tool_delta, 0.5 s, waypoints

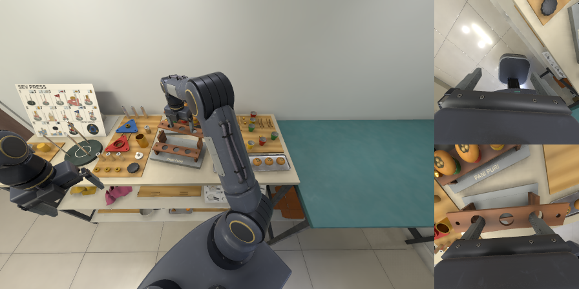R -176 527 550, -1 100 -2, 95 0 -30, 99. L -405 438 163, 0 100 0, 75 0 66, 110. Base. Head -41 50. Camera 688, 0 77 64, 100 0 0

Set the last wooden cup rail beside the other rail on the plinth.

R493477521499501490490 L500501500 B500500500 E502500
